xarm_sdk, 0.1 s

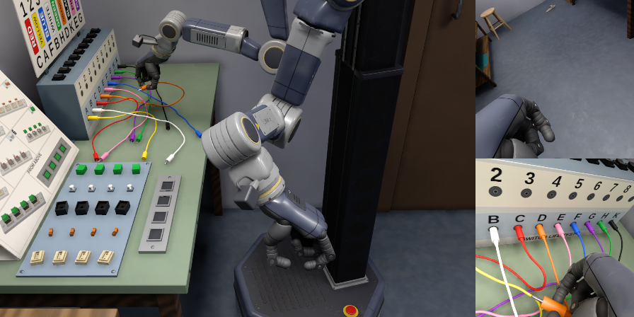R 444 -311 884, 14 19 -97, 52 -85 -9, 2, tips 18 35 106, 19 58 107, 6 45 63, -10 42 56, -22 41 51. L 261 538 955, 13 19 -97, 95 -29 7, 10, tips 18 -29 106, 18 -65 107, 6 -43 74, -10 -40 66, -22 -39 59. Base. Camera 445 1000 1531, -17 -79 -58, -97 23 -4
right.set_servo_cartesian([443.7, -311.2, 883.8, -174.8, -12.7, 30.2])
right.set_gripper_position(14)
right.move_thumb(18.1, 34.7, 105.6)
right.move_index(18.7, 57.6, 107.5)
right.move_middle(6.4, 45.1, 63.2)
right.move_ring(-9.9, 42.2, 56.3)
right.move_little(-21.7, 41.5, 50.9)
left.set_servo_cartesian([260.5, 538.4, 955.2, 175.8, -13.0, 73.9])
left.set_gripper_position(86)
left.move_thumb(17.5, -29.1, 105.9)
left.move_index(17.6, -64.6, 107.5)
left.move_middle(6.5, -43.1, 73.8)
left.move_ring(-9.8, -40.5, 65.9)
left.move_little(-21.7, -39.2, 59.2)
base.move(0.0, 0.0, 0.0)

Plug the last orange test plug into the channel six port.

right.set_servo_cartesian([441.6, -318.1, 882.0, -174.2, -12.4, 27.9])
right.set_gripper_position(0)
right.move_thumb(18.4, 40.9, 103.1)
right.move_index(19.3, 52.0, 104.4)
right.move_middle(6.4, 44.7, 63.5)
right.move_ring(-9.9, 42.8, 55.7)
right.move_little(-21.0, 40.7, 51.3)
left.set_servo_cartesian([260.3, 538.3, 955.0, 175.8, -13.0, 73.9])
left.set_gripper_position(89)
left.move_thumb(17.6, -29.0, 105.9)
left.move_index(17.5, -64.4, 107.4)
left.move_middle(6.5, -43.2, 74.0)
left.move_ring(-9.8, -40.3, 65.6)
left.move_little(-21.2, -39.1, 58.5)
base.move(0.0, -0.1, 0.0)
